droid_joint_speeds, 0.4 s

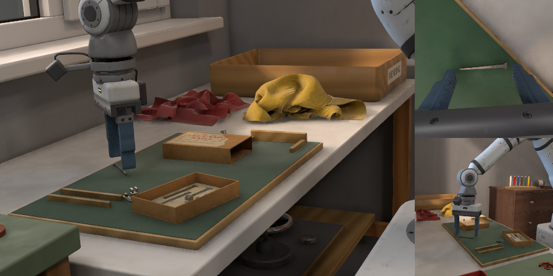R joints 8 32 100 0 48 -56, 598 -71 37, 0 0 -100, 75 -66 0, 71. Torso joints 392. Camera -14 791 321, 46 -86 -25, -89 -46 -6

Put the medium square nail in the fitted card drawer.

[0.00, 0.03, 0.01, 0.00, -0.05, 0.00, 0.35, 0.000]
